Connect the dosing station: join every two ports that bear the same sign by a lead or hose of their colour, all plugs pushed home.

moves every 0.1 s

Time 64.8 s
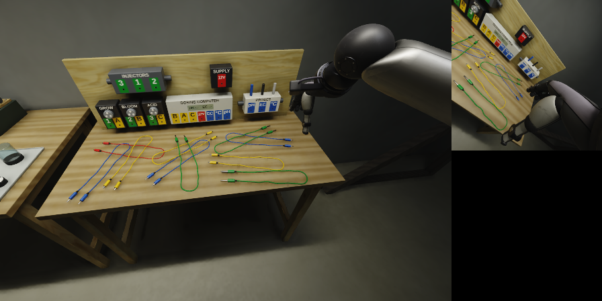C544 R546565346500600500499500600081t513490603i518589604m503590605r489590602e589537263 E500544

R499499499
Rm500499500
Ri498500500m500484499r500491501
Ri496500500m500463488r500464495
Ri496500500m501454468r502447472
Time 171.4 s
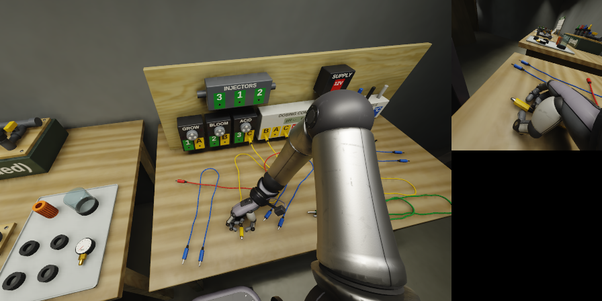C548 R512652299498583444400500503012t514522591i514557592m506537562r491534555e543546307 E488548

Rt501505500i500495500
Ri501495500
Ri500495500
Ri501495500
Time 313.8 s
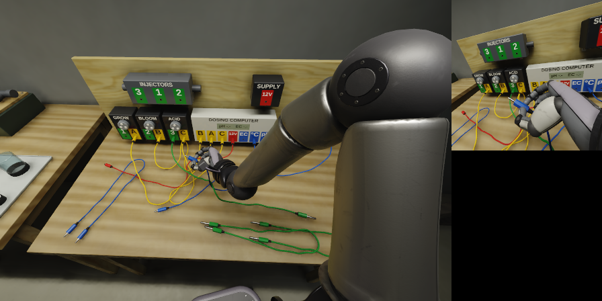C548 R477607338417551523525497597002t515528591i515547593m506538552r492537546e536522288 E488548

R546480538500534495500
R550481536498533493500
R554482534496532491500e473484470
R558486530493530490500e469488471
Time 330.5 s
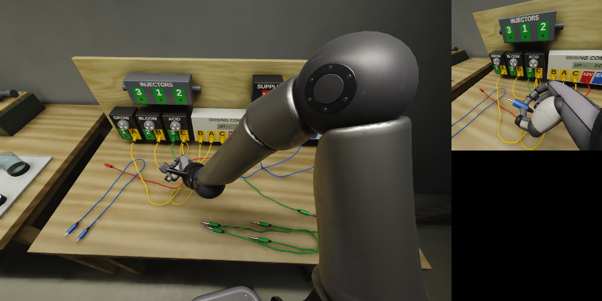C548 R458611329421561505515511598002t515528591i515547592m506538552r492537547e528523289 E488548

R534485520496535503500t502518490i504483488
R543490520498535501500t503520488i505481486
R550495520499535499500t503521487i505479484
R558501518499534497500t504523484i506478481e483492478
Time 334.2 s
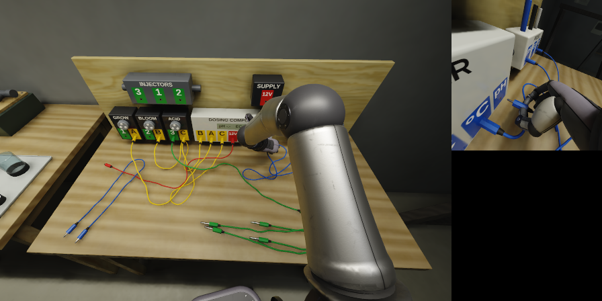C548 R541636376499586551599507491002t514528591i515546593m506538553r492537547e531543305 E488548

R499506504501500500500
hold
hold
hold
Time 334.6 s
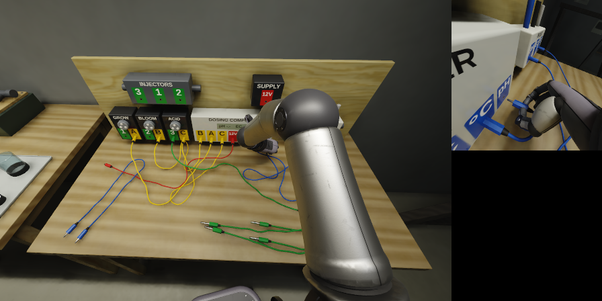C548 R541638377499585552599507491002t514528591i515546593m506538553r492537547e530545306 E488548

hold
R500498501501499500500
R501498503502498499500
R501498504
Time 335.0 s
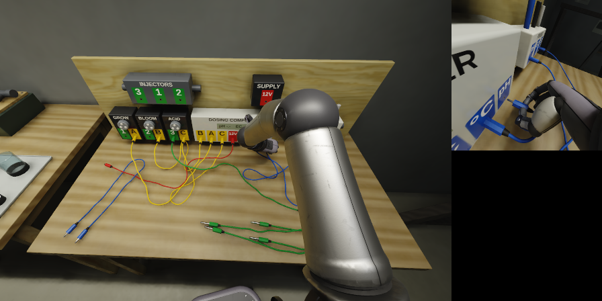C548 R541638378498585553599507492002t514528591i515546593m506538553r492537547e530545306 E488548

R500499505
R500499505
R500499504
R500499503
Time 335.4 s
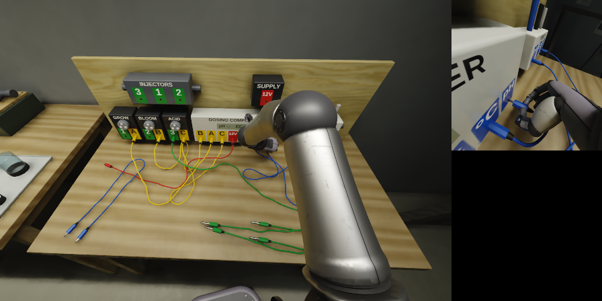C548 R541638380498585553600506493002t514528591i515546593m506538553r492537547e530546307 E488548

hold
R499499500
Rt503521487i505480485
Rt503523485i505479482
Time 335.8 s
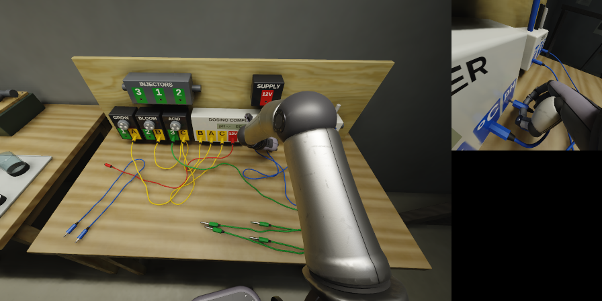C548 R541638380498585553600506493002t514528591i515546593m506538553r492537547e530547307 E488548

Rt504524484i506478481
R499499501t504525483i506477480
R498499504t504521487i505480484
R498499506t503517490i504483488m500500499r500500499
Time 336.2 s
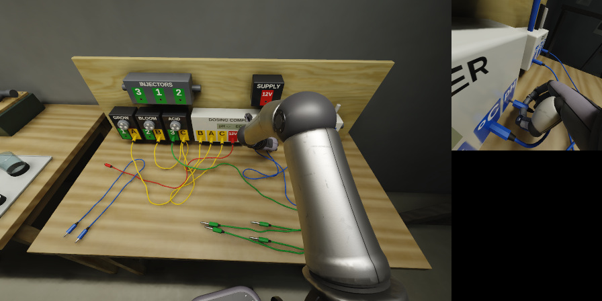C548 R541638380498585553600506493002t514528591i515547593m506538553r492537547e530547307 E488548

R497499508t503519489i504482487
R496499510t504521487i505480484
R495500510t504523485i505478482m500500501
R495499511t505524483i506477480r500499501
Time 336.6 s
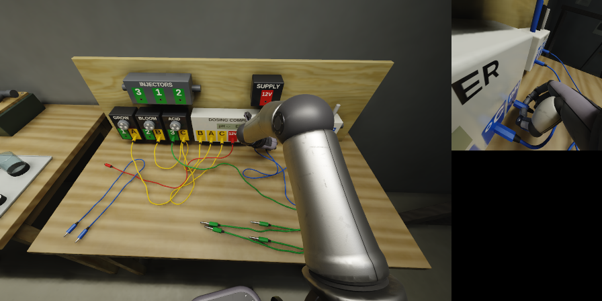C548 R540638383499585553600506492002t513528591i515547593m506538552r492537546e530549308 E488548

R497498512
R498498512t505524484
R498499509
R498500509
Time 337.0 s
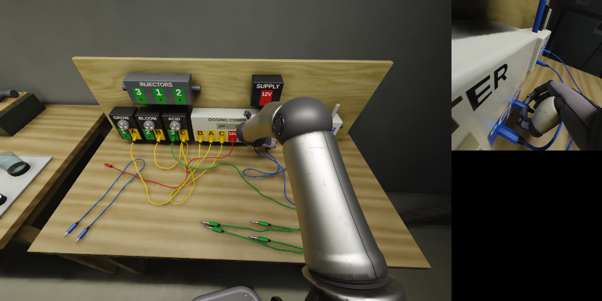C548 R540638384499585553599506492001t512529591i515547593m506538553r492536547e531550309 E488548

R497501508
R496501508
hold
hold
R497500505
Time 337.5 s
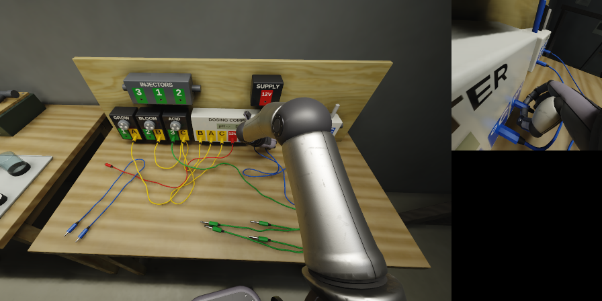C548 R540638385499585553599506492001t512529591i515547593m506538553r492536547e530551310 E488548

R498500503t504519489i504480486
R499499500t501507497i501492496
R499499497t500499500i500501500
R499499497t500498500i500502500
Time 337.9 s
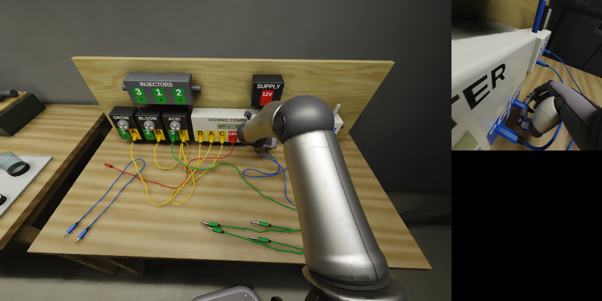C548 R541638383498584554600507493003t512528591i515549594m506538553r492536547e531549308 E488548

R499498497t500496500i500503500
R499490493t500496500i500503500
R499481485i499505499m500499503r500499502
R499476472502500500500t501495500i499508498m500499506r500498505e495468483
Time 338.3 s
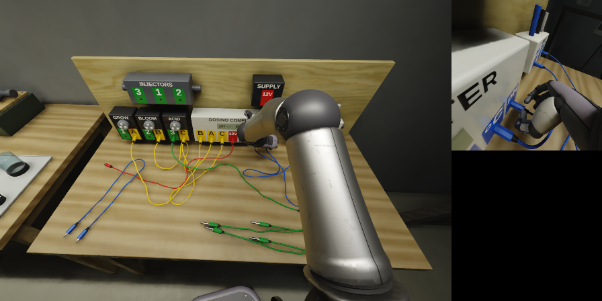C548 R541634380498584554600506493009t512524591i514554593m506537555r492535548e531546306 E488548

R498477459503500500500t501497500i499505499m500498506r500498505e490462477
R497479445505500500500i500503499m500500505r500499505e483458470
R498479436506501500500t501500500m500500504r500500504
R498481437506501499500
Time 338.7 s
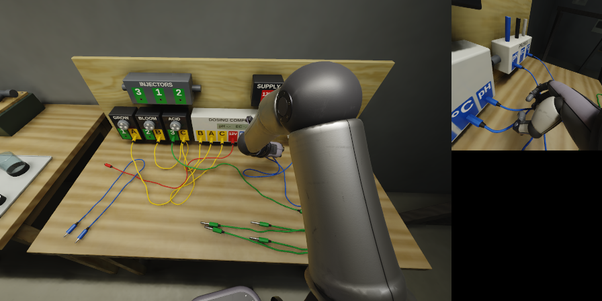C548 R540627363498581559600507493013t514521591i514558592m506537561r492534554e527532297 E488548

R499484446505501499500i500499500
R499491465
hold
R500499495
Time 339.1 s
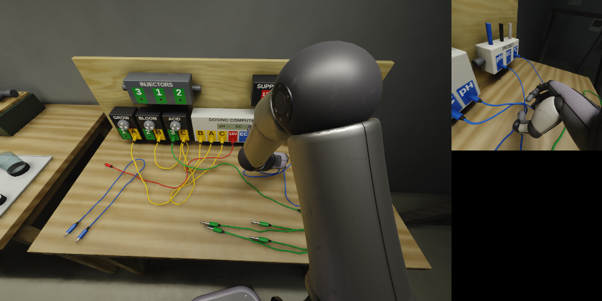C548 R540624352499579562600507493013t514522591i514557592m506537562r492534555e523525290 E488548

R500499499500500500500
R499499499
R499499499
hold
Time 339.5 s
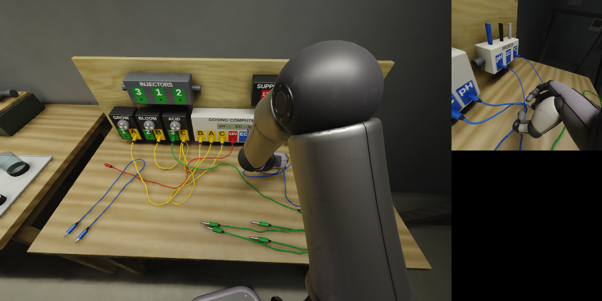C548 R540624351499579562600507493013t514522591i514557592m506537562r492534555e523525289 E488548

B501502500
B503510500
B505521501
B508533501
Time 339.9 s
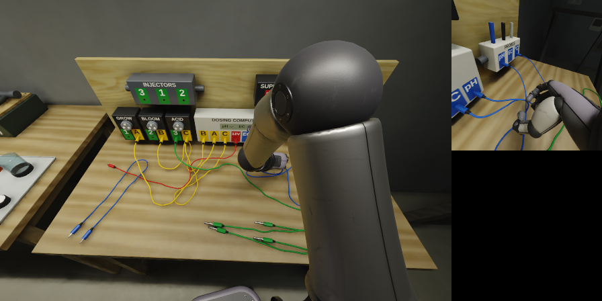C548 R539624351499579562600507493013t514522591i514557592m506537562r492534555e523525289 E488548

B511543501
B513552501
B515559501
B516563501
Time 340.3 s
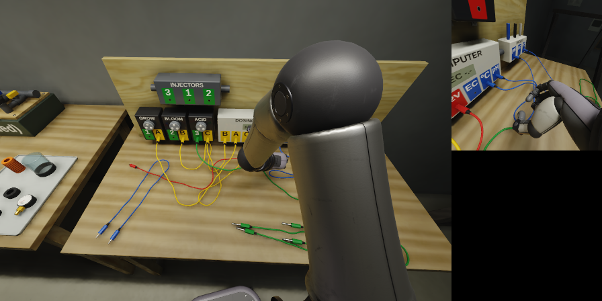C548 R540624351499579562600507493013t514522591i514557592m506537562r492534555e525525289 E488548

B517566501
B516566502
B516565502
B515561501
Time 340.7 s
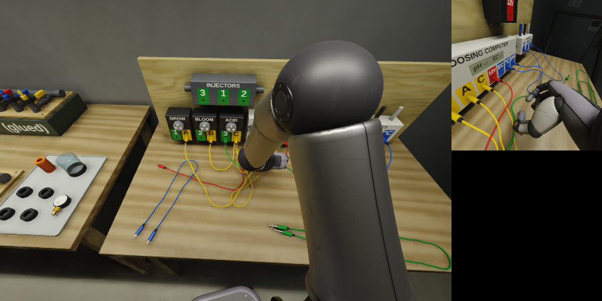C548 R540624351499579562600507493013t514522591i514557592m506537562r492534555e526525289 E488548

B514555501
B512548501
B510539501
B507528500
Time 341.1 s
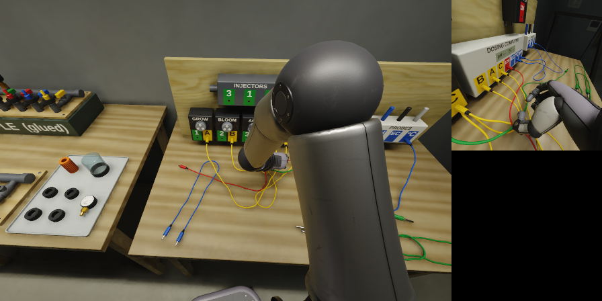C548 R540624351499579562600506493013t514522591i514557592m506537562r492534555e525525289 E488548

B504516500
hold
hold
hold
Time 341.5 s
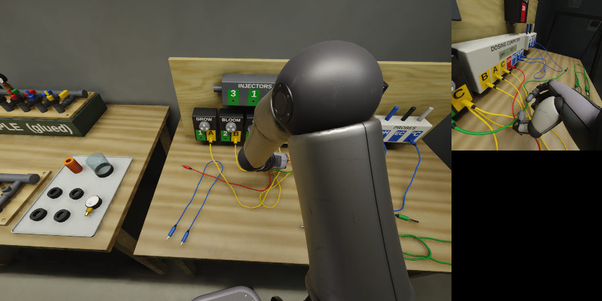C548 R540624351499579562600507493013t514522591i514557592m506537562r492534555e522525289 E488548

hold
hold
hold
hold
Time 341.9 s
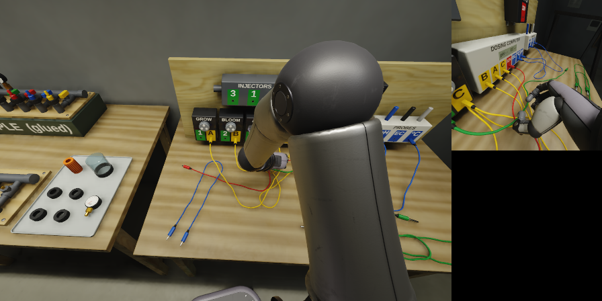C548 R540624351499579562600507493013t514522591i514557592m506537562r492534555e523525289 E488548

R494500500502492500500
R487501501504483499500
R479502502507474499500
R474503502508468499500e505501503
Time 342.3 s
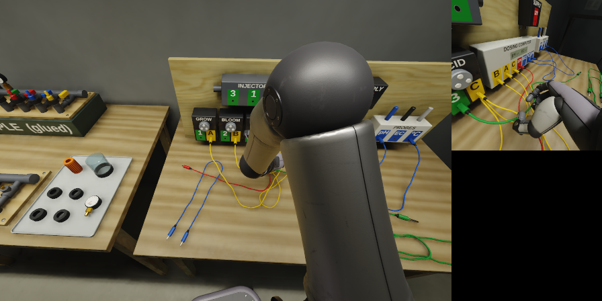C548 R535624352487576564599505513013t514522591i514557592m506537562r492534555e520525288 E488548

R471504501509464500500
R469504501509462502500
R468502500509461503500
R467500499509460503500
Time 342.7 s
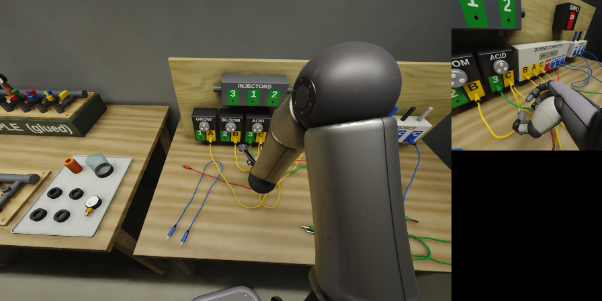C548 R524625353459569560584503554013t514522591i514557592m506537562r492534555e529526292 E488548

R467498497508460502500
R467497496508460502500
R466496494507461502500
R466495491507461501500
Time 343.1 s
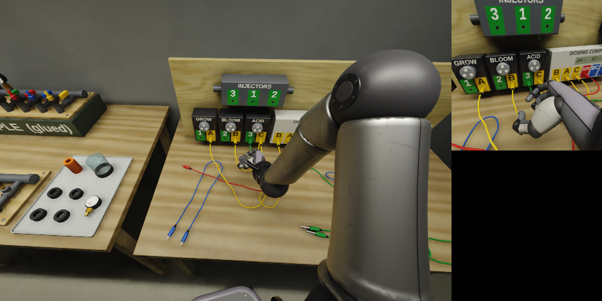C548 R512625351434563541552499586013t514522591i514557592m506537562r492534555e542528295 E488548

R465494488506460500500
R465494485505460499500e527507501
R465494481505460499500e523507500
R465495478504460498500
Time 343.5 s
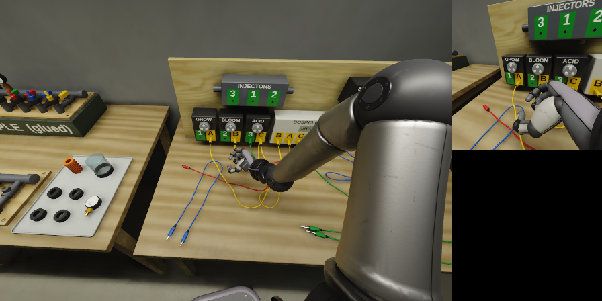C548 R500623344422561511509494599013t514522591i514557592m506537562r492534555e551531296 E488548

R465496474504460496500
R465497471504461494500
R466500467504461493500
R467503464504461492500e483500505
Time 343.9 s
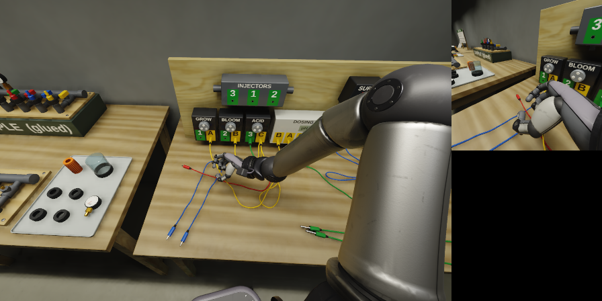C548 R489622334428566479463490593013t514522591i514557592m506537562r492534555e554532296 E488548

R468506462504461491500
R469509461504462490500
R471512460504462488500
R472516459505463488500
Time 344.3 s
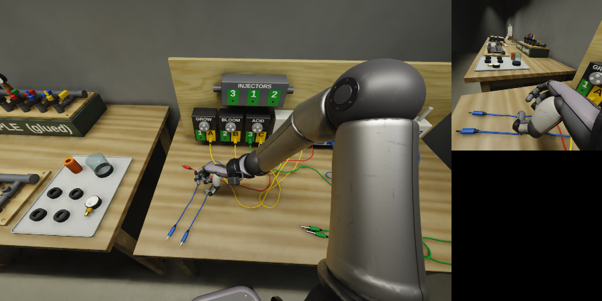C548 R480626320452575455426493567013t514522591i514557592m506537562r492534555e543532298 E488548

R474520458506464488500
R476524459506468490500
R482529466505477492500
R487531474503487496500
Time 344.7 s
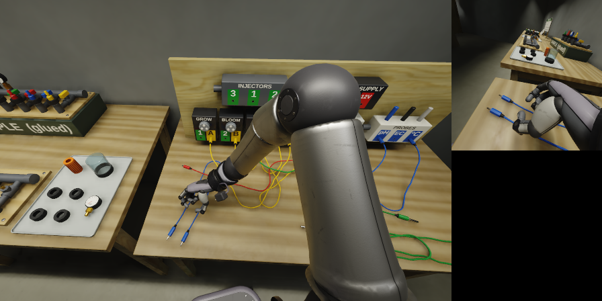C548 R474635307478582448407500538013t514522591i514557592m506537562r492534555e528533298 E488548

R493523485501494498500e494516510
Re500510507
R499503498
hold
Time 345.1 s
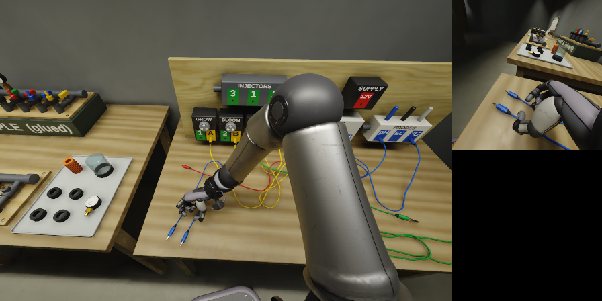C548 R472639304481583447406500535013t514522591i514557592m506537562r492534555e526537301 E488548

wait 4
R500500500
hold
hold
R496507490500501500500
R491514481501502500500
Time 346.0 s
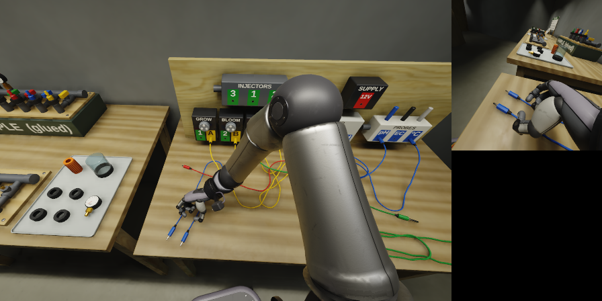C548 R472640303480583447406500535013t514522591i514557592m506537562r492534555e526538301 E488548

R489519475
R490520476500502500500
R493519483
R495519488500501500500
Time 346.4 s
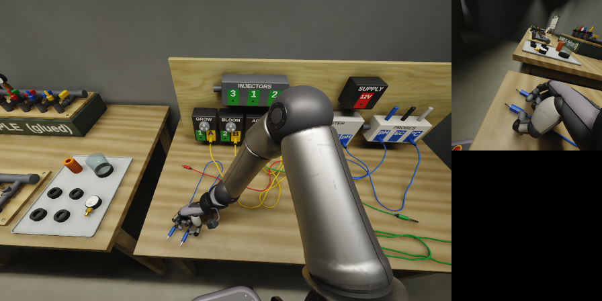C548 R469647296479583448407500537013t514522591i514557592m506537562r492534555e527543305 E488548

R497517494
R498515497
hold
hold
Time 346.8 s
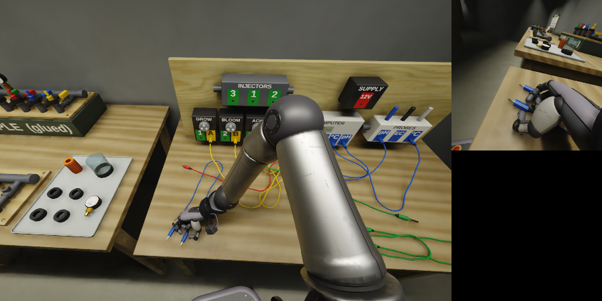C548 R468652295479583448407500537013t514522591i514557592m506537562r492534555e526548307 E488548

R500501499
Rt501504500i501496500
Rt501505500i501495500
Ri500495500
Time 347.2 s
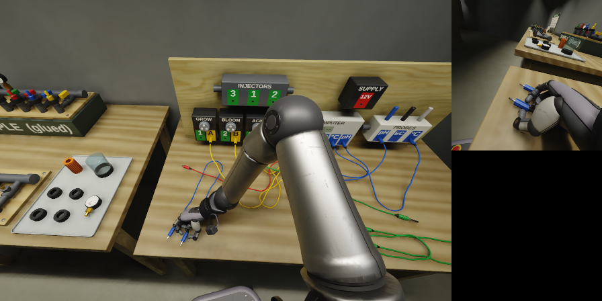C548 R468652295479583448407500537007t515525591i515553592m506537562r492534555e526549307 E488548

Ri500495500
Rt500502500i501495500
Ri501495500
Rt500498499i500499499
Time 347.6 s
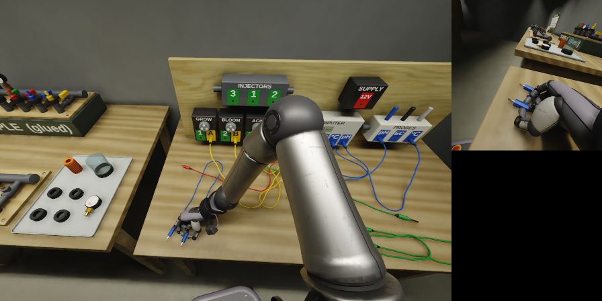C548 R468652295479583448407500537003t515526591i516548592m506537562r492534555e526548307 E488548

Rt500502498i500497498
Rt501507496i501494496m500500497r500500498
Rt501509496i502492496
Rr500500498
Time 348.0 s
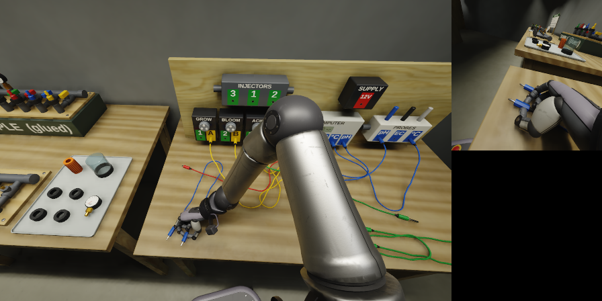C548 R468652295479583448407500537002t515527589i516547591m506537559r492534553e526549307 E488548

Rt501509497i501491496m500500497r500500498
Rr500500498
R500498500t501510496m500500497r500500498
R500496500m500500497r500500498
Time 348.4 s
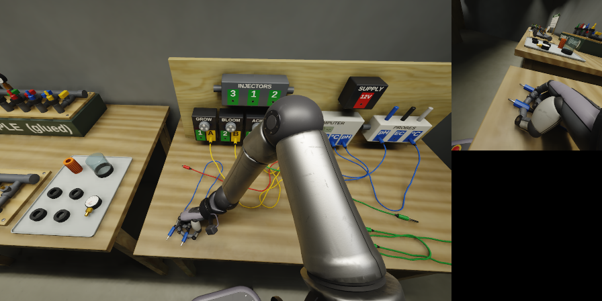C548 R468652295479583448407500537002t515528590i515547592m506537556r492534551e526548307 E488548

R500493500
R499493499m500500498r500500498
R499494499
hold
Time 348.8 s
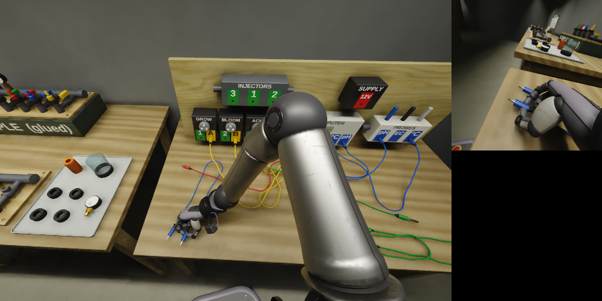C548 R468650295479583448407500538002t515528590i515547592m506537554r492534549e527547306 E488548

Rm500501499r500501498
hold
hold
R500490499t502515492i503486491r500501500
R500479499499500500500t504522486i505481485
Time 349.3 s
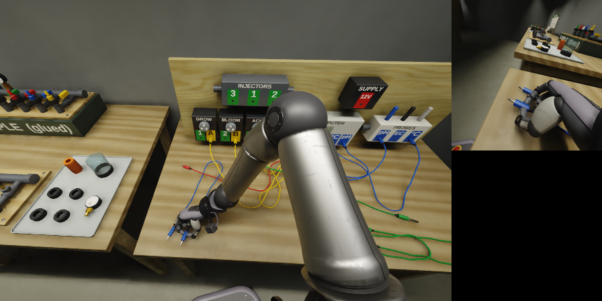C548 R468649295479583448407500537002t515528590i515547592m506538553r492535547e527546306 E488548

R500466500497500502500i505480485
R500458500493500503500t503519489i504482488r500501499
R500450501489500505500t502515492i503486491m500500499
R502444503485501506500t501511494i502489493
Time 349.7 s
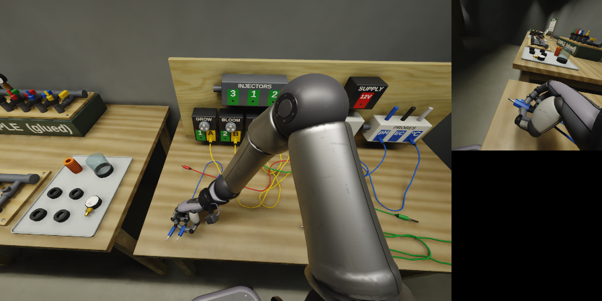C548 R468636295476579443407499538002t515528591i515547592m506538553r492536547e528536300 E488548

R510444512484505507500
R521449523484511507500t501514493i502487492e526479485
R533462536486517507500t502516491i502485489e536489492
R541476546488522507500t503518489i503483487e541497498
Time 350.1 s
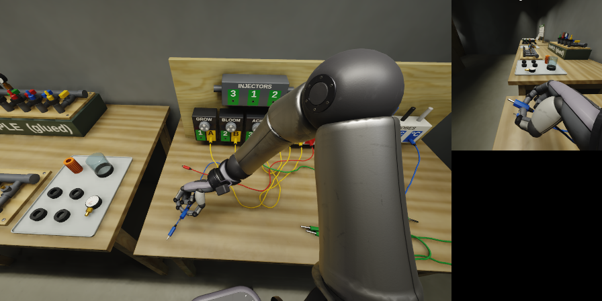C548 R472620300467567434411499545002t515528591i516547592m506538552r492537546e535528295 E488548

R546486550490525507500t502514492i502487491e543504501
R548489551492528508500t502512494i502489493
R550490548493530509500
R550491545494531510500
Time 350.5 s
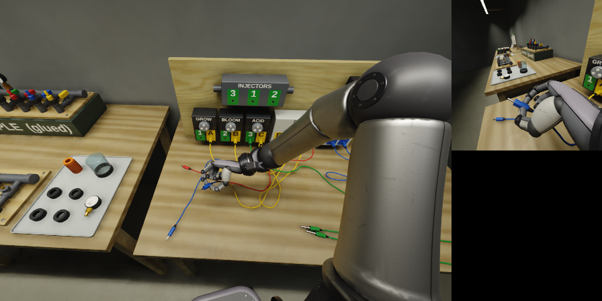C548 R488613319439554442431498572002t515528591i517547592m506538552r492537546e549529294 E488548

R549492541495532511500
R547493538497532511500t502513493i501488492
R546494534498533511500t502512494i501489493e546511487
R545495530500533511500i501489493
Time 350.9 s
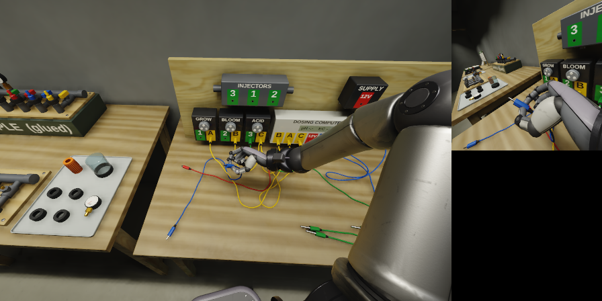C548 R504611334415542468463495593002t515528590i515547592m506538552r492537546e564532292 E488548

R544495527501533511500
R543496524503533510500
R543497522503533509500
R543499520504533508500
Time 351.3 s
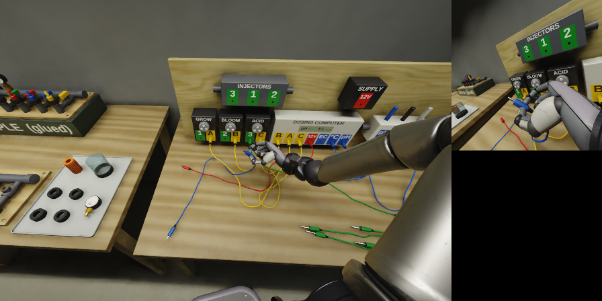C548 R519609344405531504501491600002t516528590i516547592m506538552r492537546e577537286 E488548

R543500518504534506500
R542501515504534504500
R543502513504535502500
R543503511503535501500t501513494i502488492
